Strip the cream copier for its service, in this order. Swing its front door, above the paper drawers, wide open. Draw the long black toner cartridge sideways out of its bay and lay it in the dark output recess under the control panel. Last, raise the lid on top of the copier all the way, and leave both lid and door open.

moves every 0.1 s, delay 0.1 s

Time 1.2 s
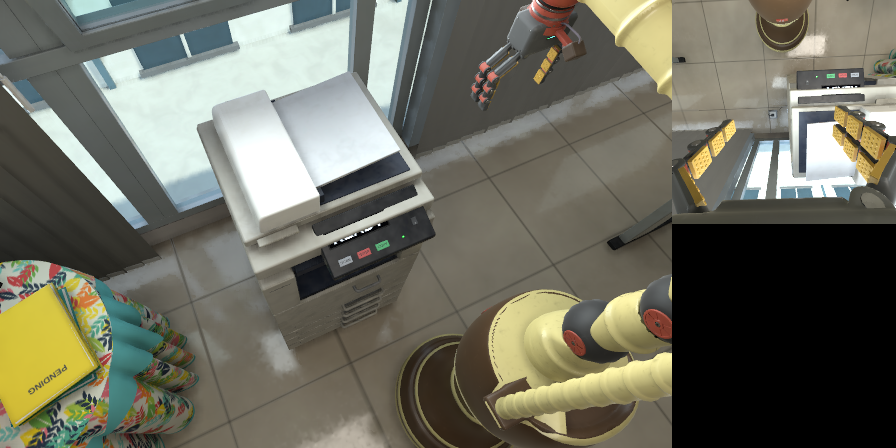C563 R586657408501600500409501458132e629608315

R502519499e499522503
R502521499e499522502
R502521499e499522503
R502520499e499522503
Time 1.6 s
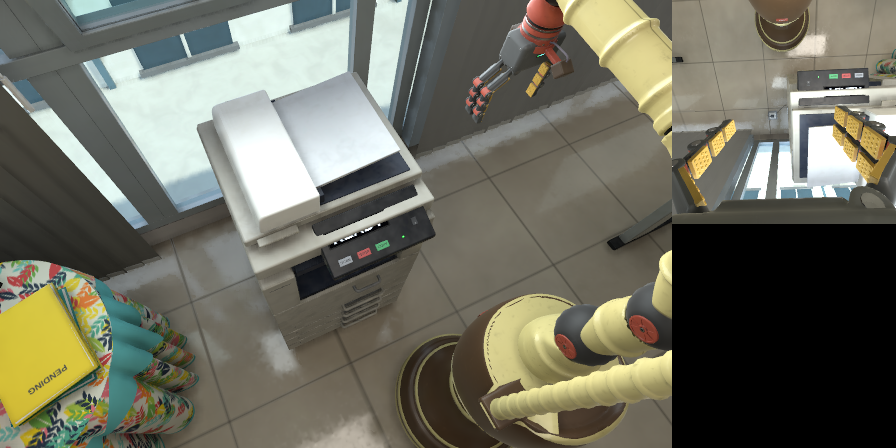C563 R586666408501600500409501458132e629617315

R502516499e498522504
R502511499e498519504
Re498511504
hold
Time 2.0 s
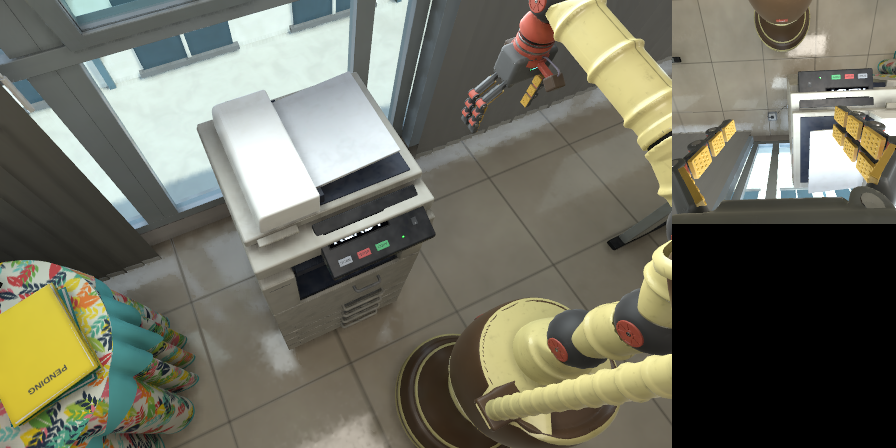C563 R586671407501600500409501458132e629624315

hold
hold
hold
R501506493501498500460
R500513485502495500460
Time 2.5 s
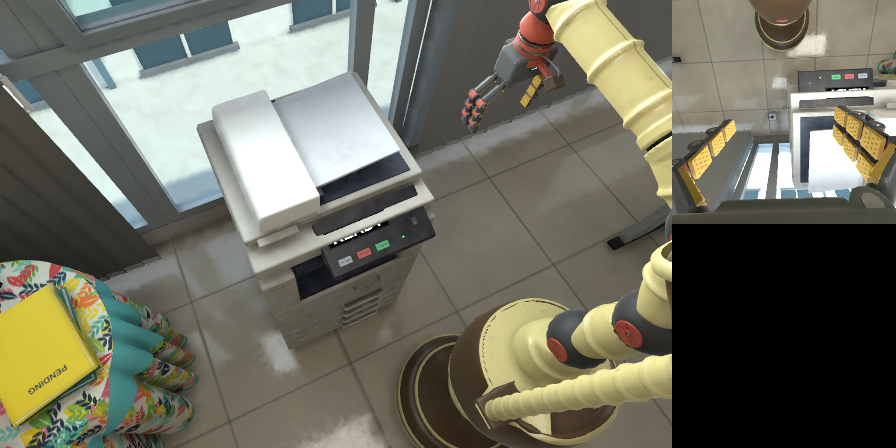C563 R586672407501600501409501458132e629624314

R500520475503491499460
R500526468505489498500
R499531464505487498500
R498534462505486499500
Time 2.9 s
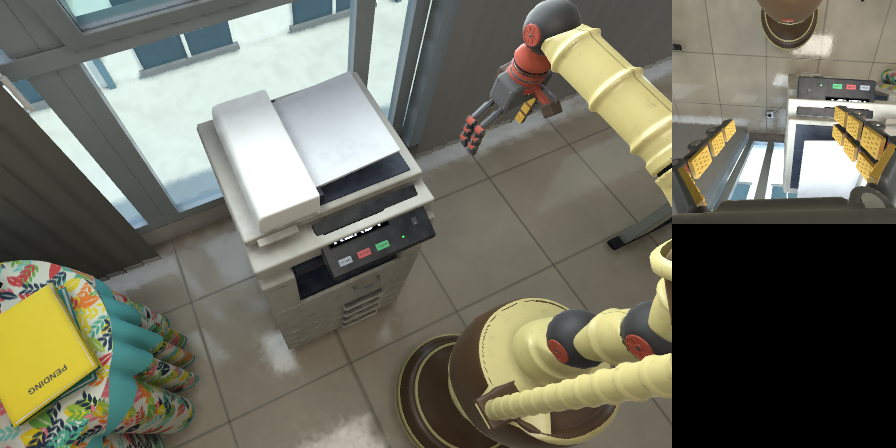C563 R585682396503600507416506446129e636624300

R498535462505486499460
R498535462505486499460
R497536463505485499460
R496538465505485498460
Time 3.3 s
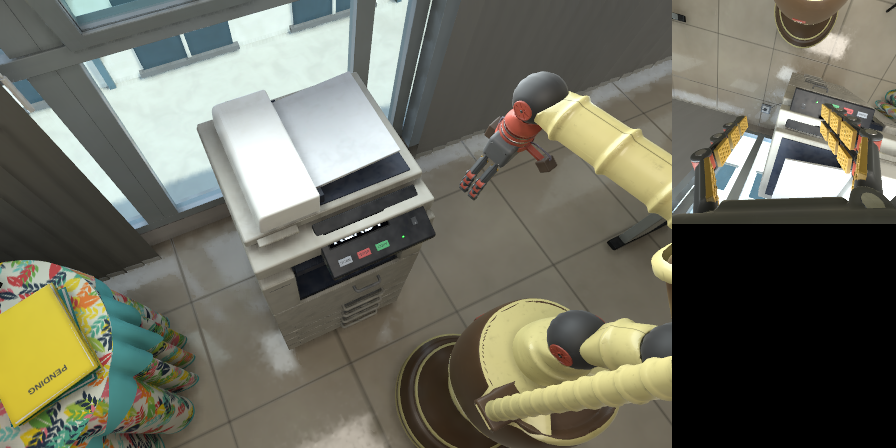C563 R583698381503599516429513430096e647627287

R493540468505485498460
R490541471505484499460
R487543475506484499461
R485543478506484499500
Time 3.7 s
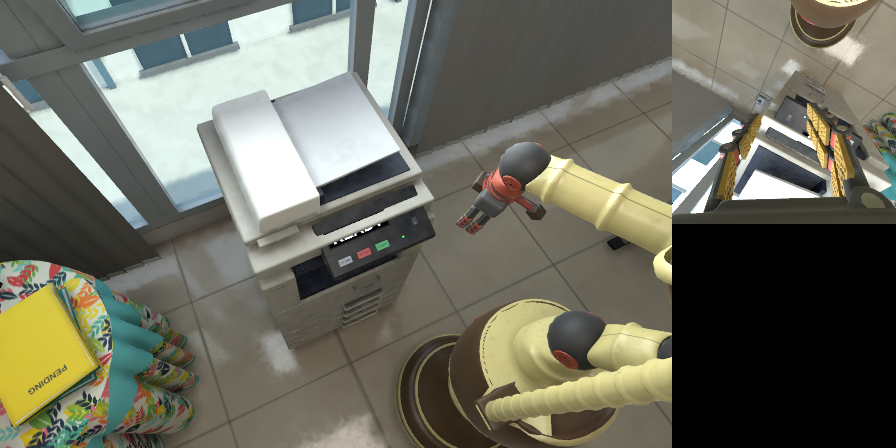C563 R579716368502597525448523418059e656631284

R483544483507484499500
R482545487507483499500
R480545488507484499500
R479545489507484499500
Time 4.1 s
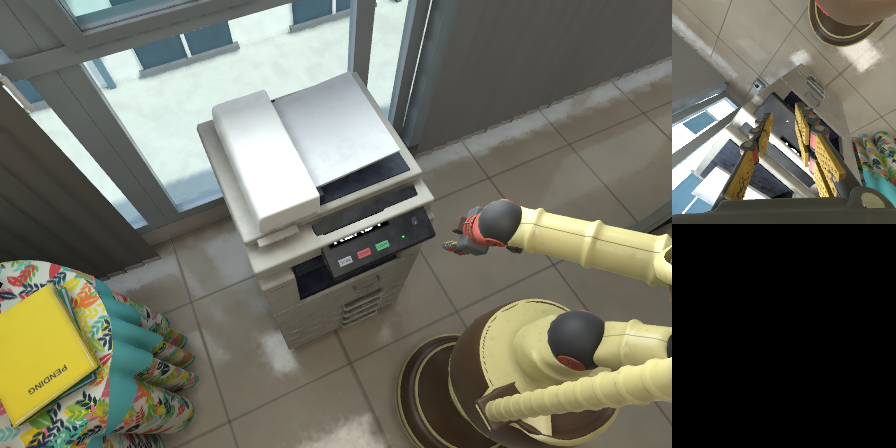C563 R571736361498593536470533411033e656632290

R479546490507484500500
R480546490507484500500
R480545489507485500500
R479545489507485501500
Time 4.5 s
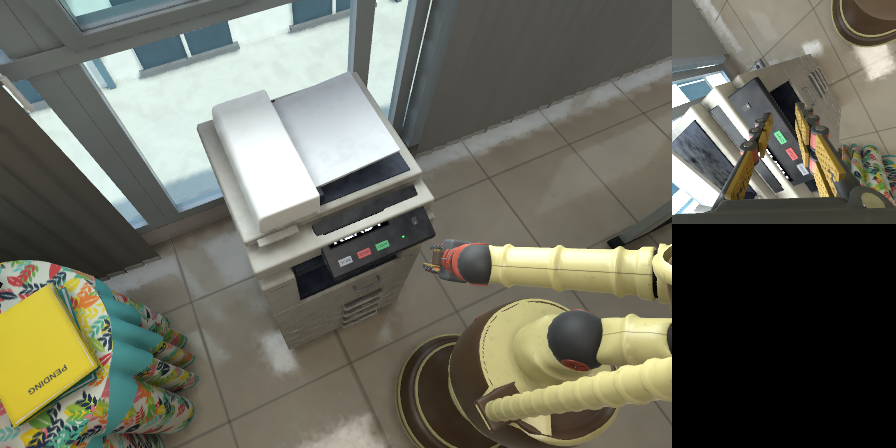C563 R561756357491589545491544411034e646634298

R479546490507485501500
R479546490507486501500
R480546491507488501500
R480546493507489500500
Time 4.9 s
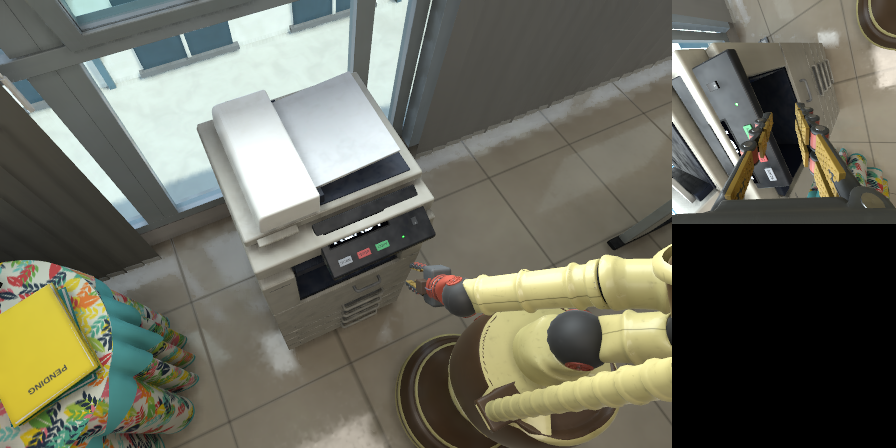C563 R552776352481584551509553416034e633643302

R481546495507492498500
R482547496507495497500
R483548498507497496500
R484548499508499495500
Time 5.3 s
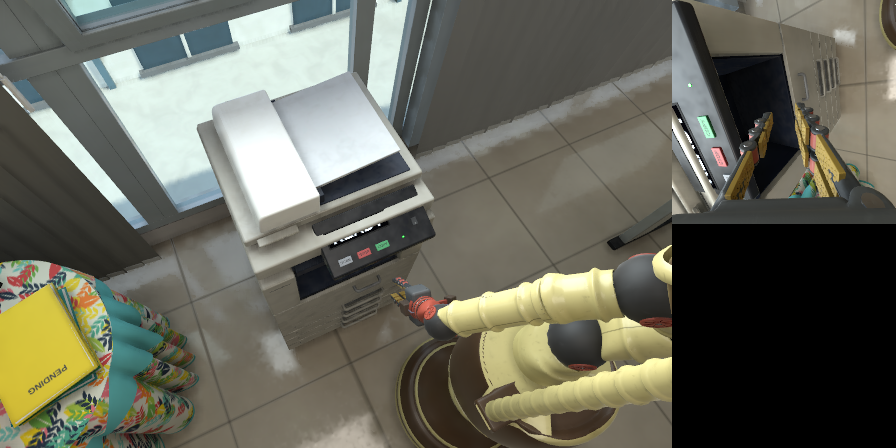C563 R543797350480579558520561423034e614658304

R485546501508502494500
R487545502507504493500
R488542503507505494500
R489539503507505494500
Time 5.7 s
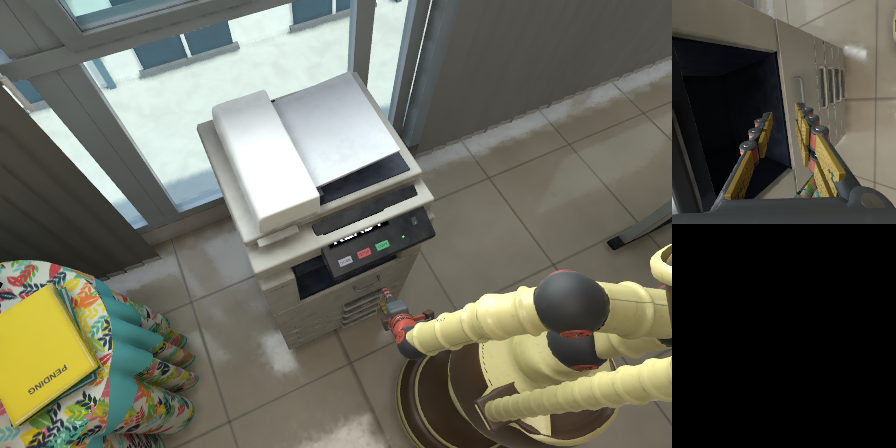C563 R537817350490574566524566429034e590676302

R490537503506505494500
R491536503506505494500
R491535503506505494500
R490534502506505494500
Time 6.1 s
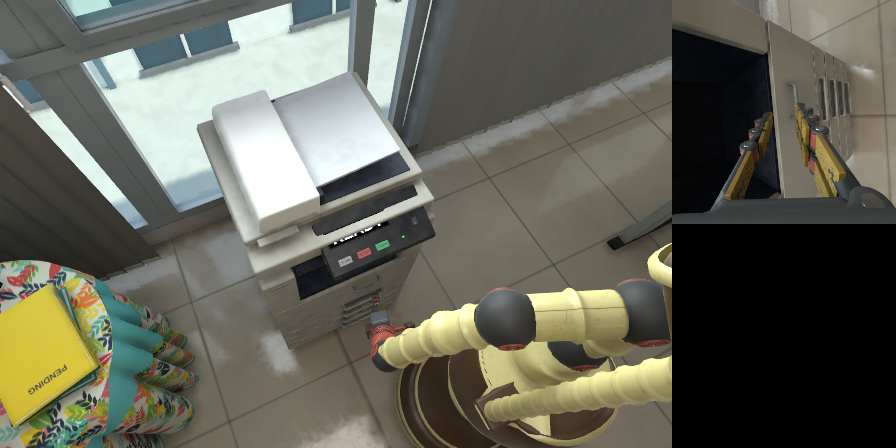C563 R532834351503568574526571434034e573695300

R491534502506505494500
R491533502505504495500
R494527501504503496500
R496518501503502497500
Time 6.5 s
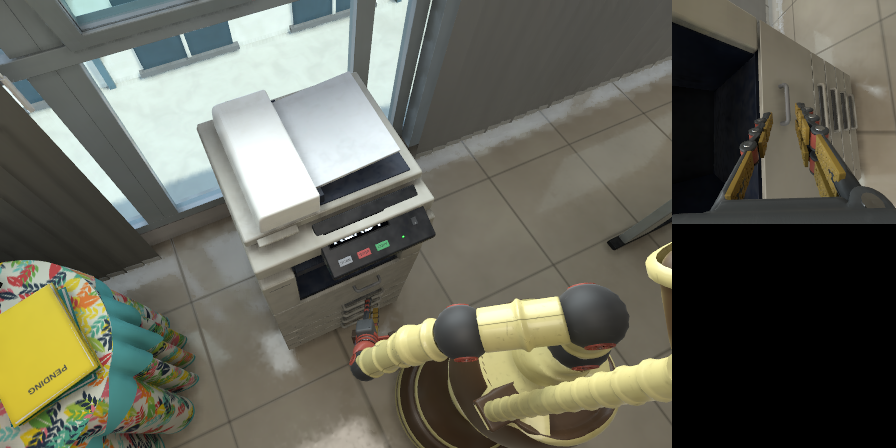C563 R527849352515560578528573438034e560713299

R499508500
Re504510500
Re506505500
R501498500
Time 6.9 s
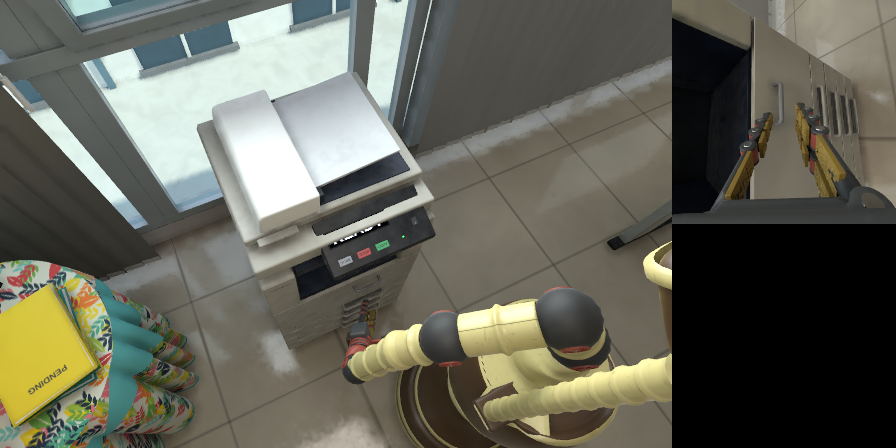C563 R527852352517559579529574439034e560717299

hold
hold
hold
hold
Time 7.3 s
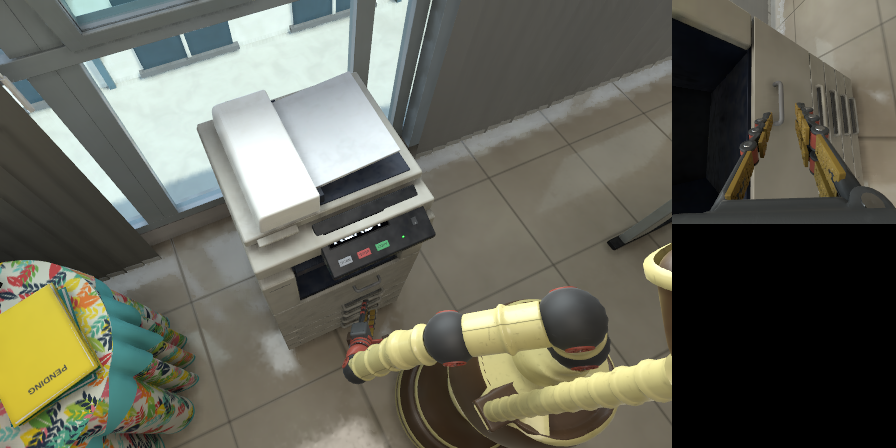C563 R526852352517559579529574439034e560717299

R502497500
hold
hold
R500498499
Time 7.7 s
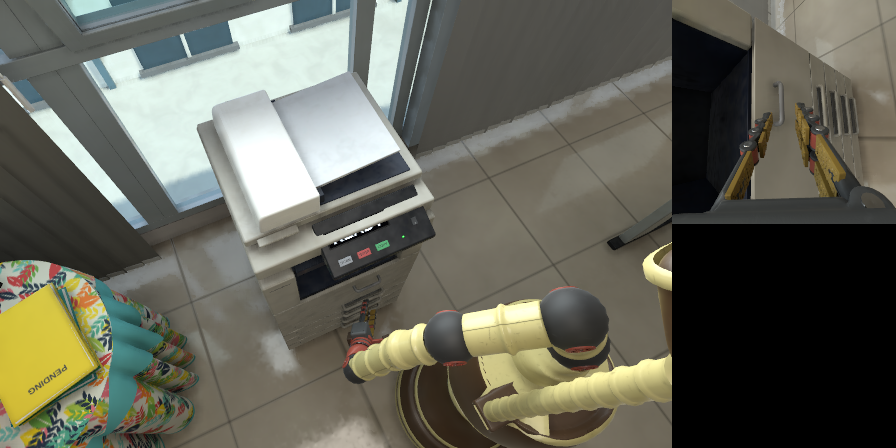C563 R527852352517559579529574439034e560717299

hold
R501501503502500501500
R503506509504500502500
R505513516507499504500
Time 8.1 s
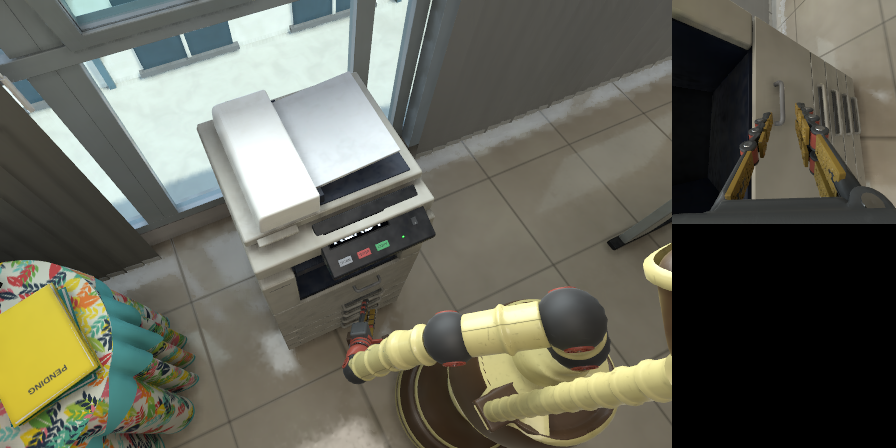C563 R527854354516557581528576441034e560720299

R505519522510498506500
R506522525510498506500
R505520525510498506500
R504516522508498505500
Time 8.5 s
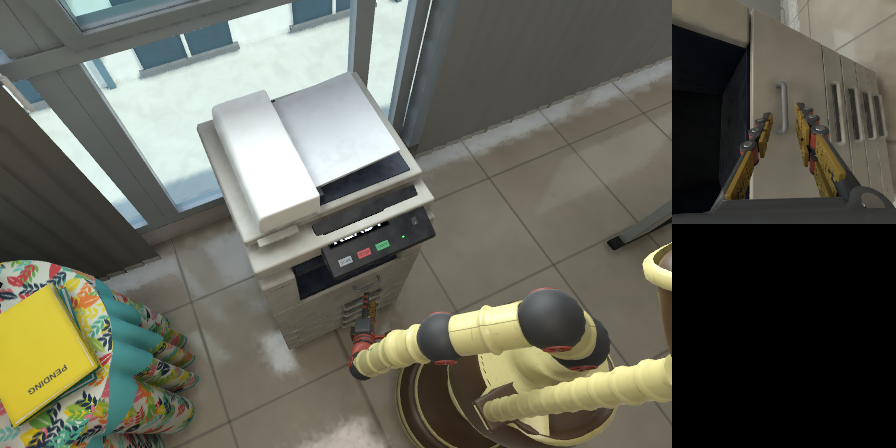C563 R528862364510546588522585453033e559733302

R504512517505499503500
R503508515503499502500e491512509
R503507516
R503506515
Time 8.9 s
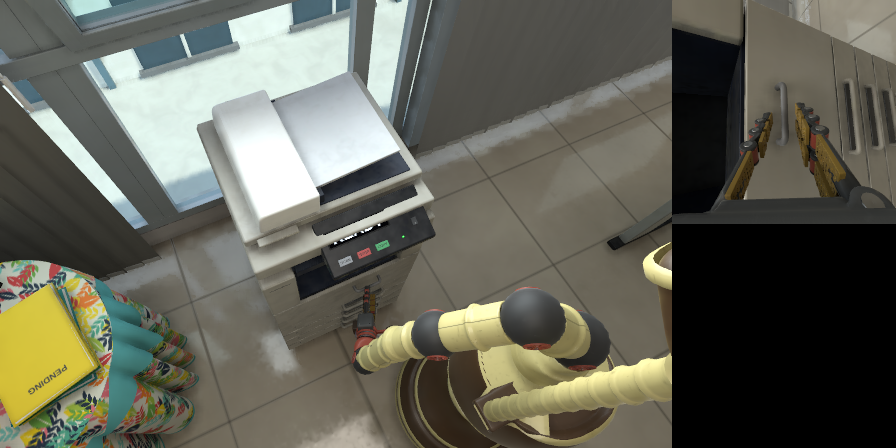C563 R529867371508542591520588458034e557740306

R502505514
R502503509
R501500504
hold
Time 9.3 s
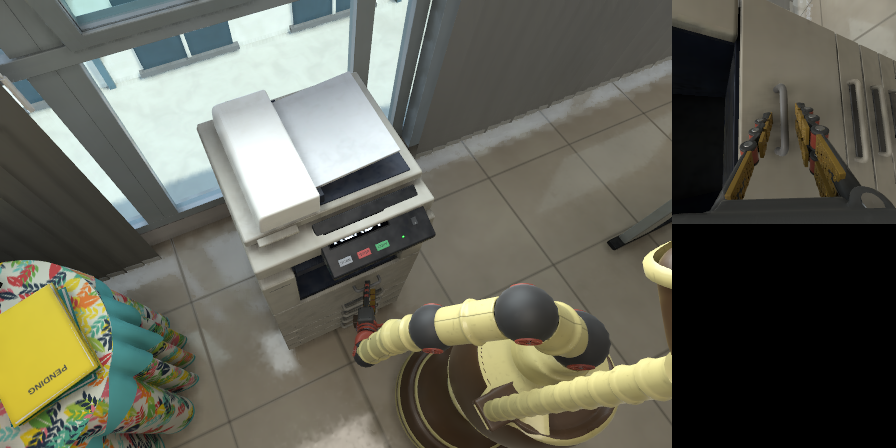C563 R529870376508542591520588458034e557742309

R501498499500500501466
hold
R501498500500500500500
hold
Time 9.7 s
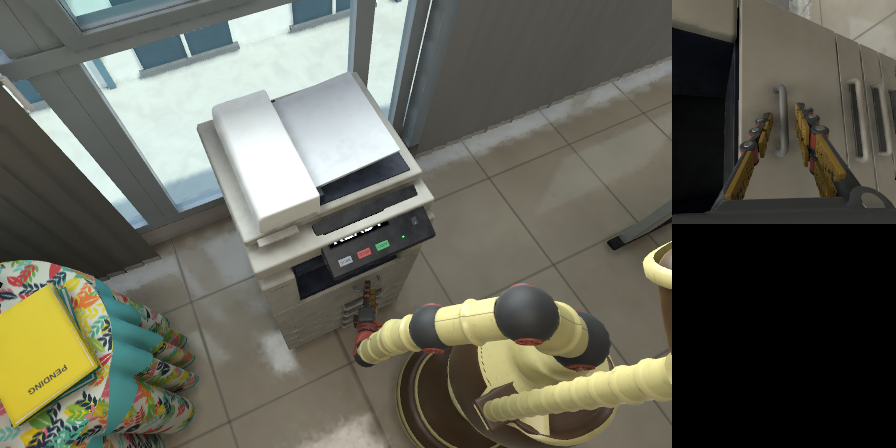C563 R529869376508542591519588458034e558742309

hold
hold
hold
hold
